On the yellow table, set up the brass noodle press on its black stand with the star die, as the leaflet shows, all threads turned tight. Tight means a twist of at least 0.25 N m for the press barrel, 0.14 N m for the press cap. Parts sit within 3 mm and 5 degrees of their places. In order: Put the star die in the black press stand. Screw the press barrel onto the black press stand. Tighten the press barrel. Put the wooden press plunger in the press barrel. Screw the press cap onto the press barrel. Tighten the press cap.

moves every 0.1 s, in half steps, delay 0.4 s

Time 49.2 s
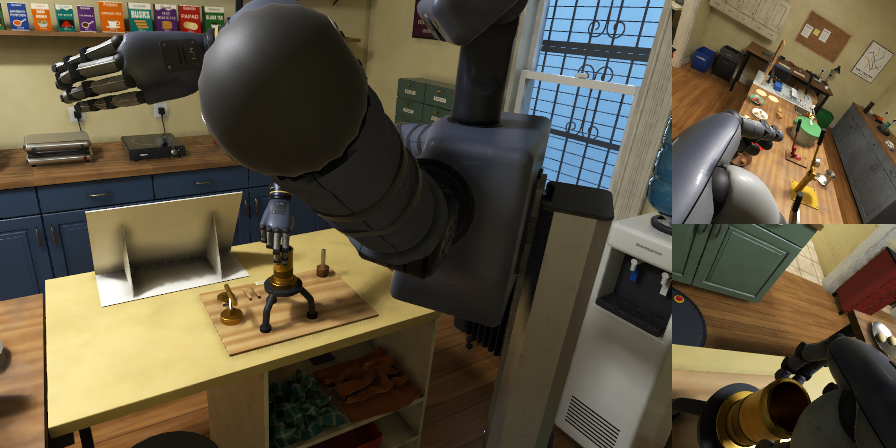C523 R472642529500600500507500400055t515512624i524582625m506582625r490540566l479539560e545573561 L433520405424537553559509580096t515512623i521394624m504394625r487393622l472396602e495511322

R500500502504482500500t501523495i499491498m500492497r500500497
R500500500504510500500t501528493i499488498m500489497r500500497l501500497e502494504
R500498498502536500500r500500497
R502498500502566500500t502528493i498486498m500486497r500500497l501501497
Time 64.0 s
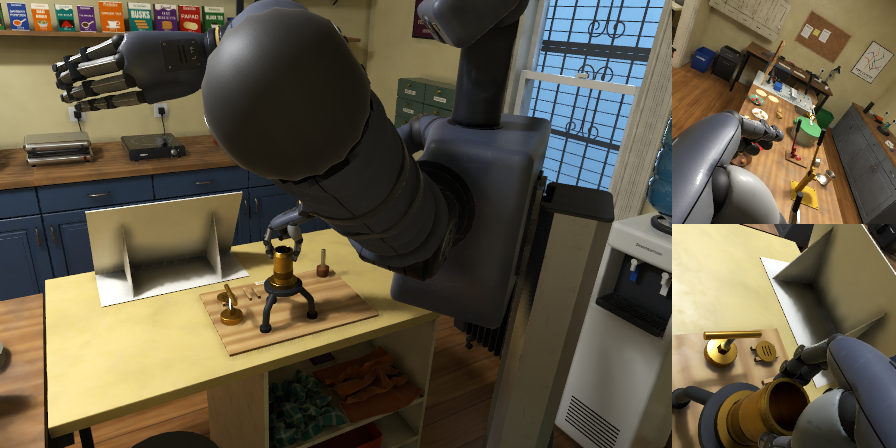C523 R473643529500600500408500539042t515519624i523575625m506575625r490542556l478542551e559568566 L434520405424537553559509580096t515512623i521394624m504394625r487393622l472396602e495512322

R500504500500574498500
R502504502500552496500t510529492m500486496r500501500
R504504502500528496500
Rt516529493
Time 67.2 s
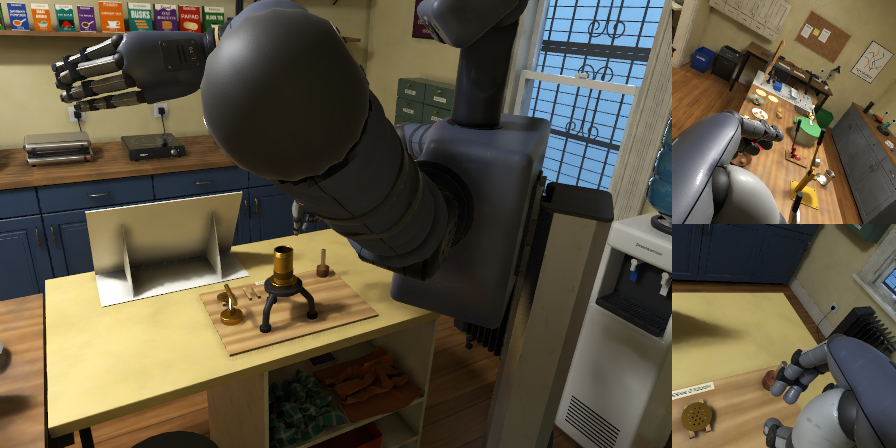C523 R482633550480597515532492594016t516533622i523563624m506565624r490540564l479539559e547573562 L433520405424537553559509580096t515512623i521394624m504394625r487393622l472396602e495512322

R538556580497538508500e524514501
R534558576496536504500e512518497
R531558568496534504500e504518496
R523550547498526502500
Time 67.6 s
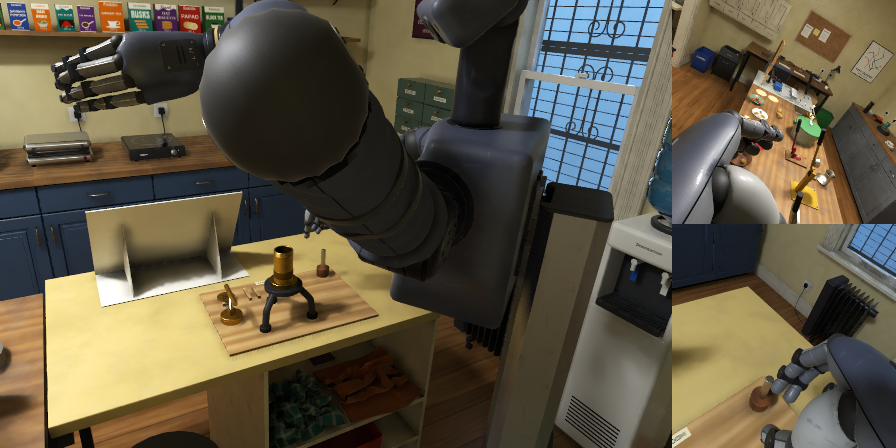C523 R490643568475594523557495582028t515525624i523568625m506568625r490540566l479539560e557576564 L433520405424537553559509580096t515512623i521394624m504394625r487393622l472396602e495512322

R513536528500518500500
R505518511500510500500
R502504502
hold
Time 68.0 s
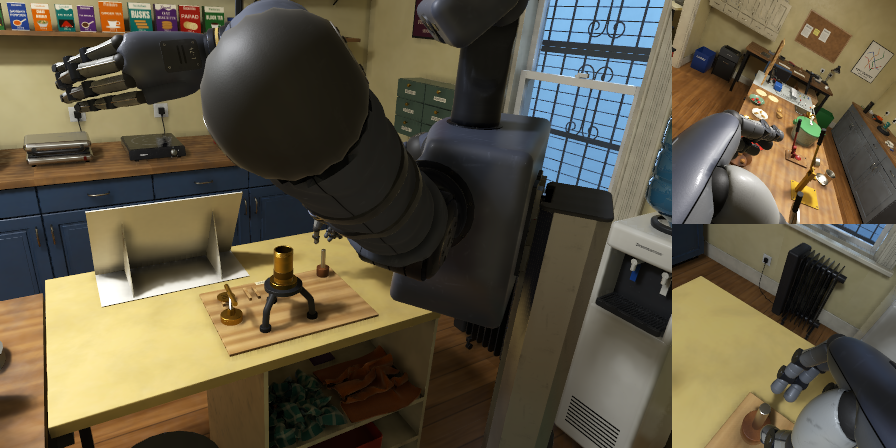C523 R497656584478594527577500564029t515525625i523568625m506568625r490540566l479539560e560580564 L433520405424537553559509580096t515512623i521394624m504394625r487393622l472396602e495512322

hold
R496514502
R494526503
R496528502
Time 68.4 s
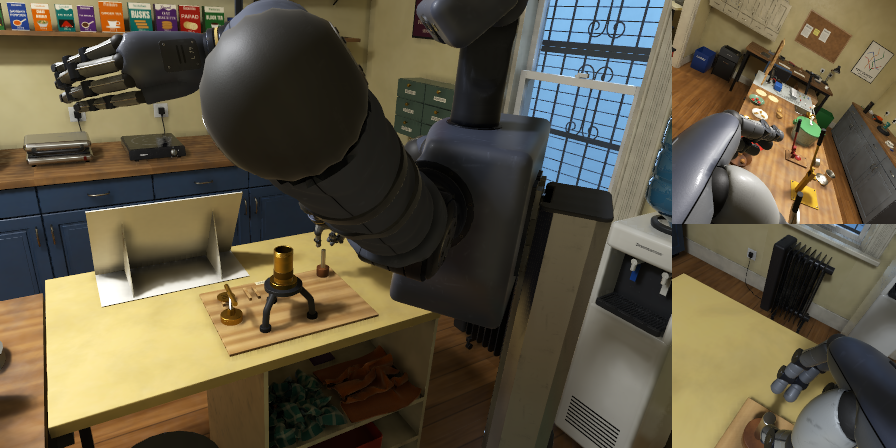C523 R498659586480594528580500560029t515525625i523568625m506568625r490540566l479539560e559582563 L433520405424537553559509580096t515512623i521394624m504394625r487393622l472396602e495512322

R498524500
R500520500
R502516500
R502508500
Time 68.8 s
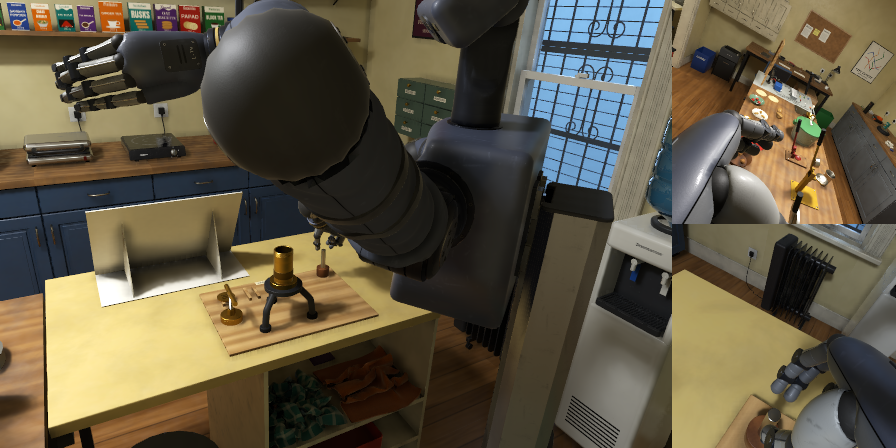C523 R497663587480594528580500560029t515525625i523568625m506568625r490540566l479539560e558583562 L433520405424537553559509580096t515512623i521394624m504394625r487393622l472396602e495512322

hold
hold
Rt500506500i500496500m500495500
hold
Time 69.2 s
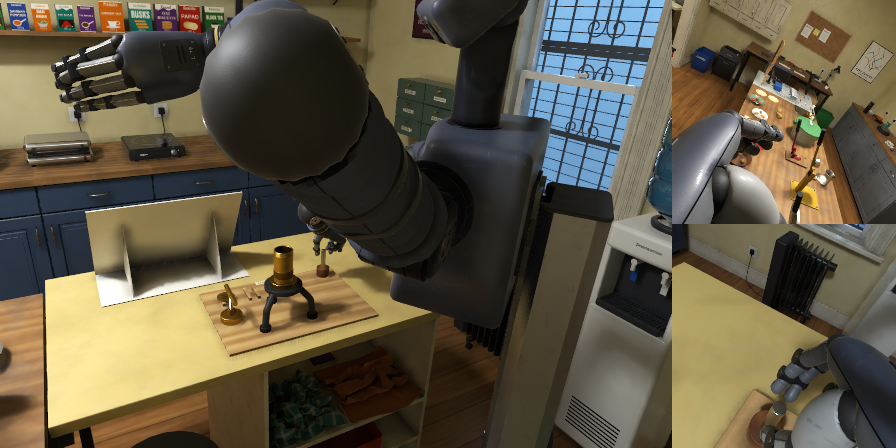C523 R497667587480594528580500560029t515525625i523568625m506568625r490540566l479539560e556586561 L433520405424537553559509580096t515512623i521394624m504394625r487393622l472396602e495512322

Rt500506500i500496500m500495500
Rt500505500i500496500m500495500
Rt500505500i500496500m500495500
Rt500505500i500495500m500495500
Rt500505500i500495500m500495500
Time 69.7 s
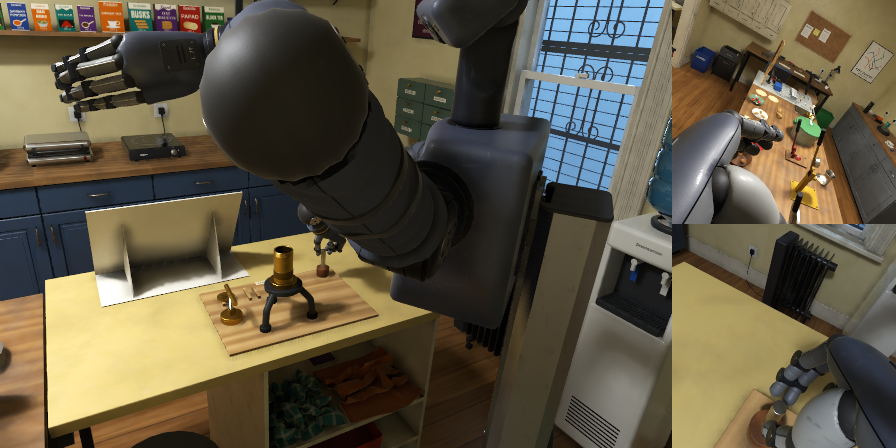C523 R497667587480594528580500560020t515530625i523565625m506564625r490540566l479539560e556586561 L433520405424537553559509580096t515512623i521394624m504394625r487393622l472396602e495512322

Rt500500499i500495500m500499500
Rt500503499i500499500m500499499
Rt500509497i500498499m500497498r500500499l500500499
Rt501514496i499497498m500494498r500500497l500500497
